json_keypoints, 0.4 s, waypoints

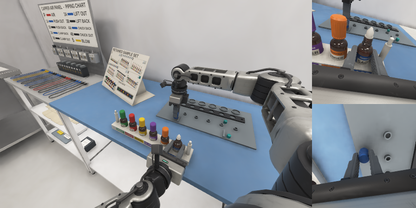R 466 -414 44, 0 0 -100, 50 -87 0, 22. L 316 -284 46, 42 -89 -17, -91 -42 0, 31. Base. Camera 114 -50 425, 69 -47 -55, -57 -82 0
{"right": {"points": [466.1, -414.1, 164.1, 455.8, -395.9, 44.0, 477.0, -432.7, 44.2]}, "left": {"points": [265.9, -176.5, 66.5, 293.0, -294.3, 45.7, 339.1, -272.7, 45.7]}, "base": [0.0, 0.0, 0.000]}

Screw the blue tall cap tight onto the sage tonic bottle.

{"right": {"points": [445.7, -396.4, 214.2, 437.7, -390.4, 94.2, 454.0, -402.0, 94.2]}, "left": {"points": [265.9, -176.1, 65.9, 306.9, -287.3, 44.9, 325.0, -278.9, 44.9]}}
